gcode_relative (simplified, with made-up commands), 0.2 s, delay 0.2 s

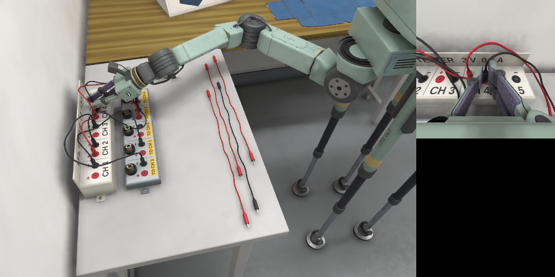R 988 -41 86, 89 7 -45, 8 -100 0, 10. Base. Camera 728 667 772, -7 -61 -79, -99 12 0

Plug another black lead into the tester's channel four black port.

G91 G1 X0.1 Y-0.4 Z3.4 A-0.1 B0.0 C0.2 S24.7
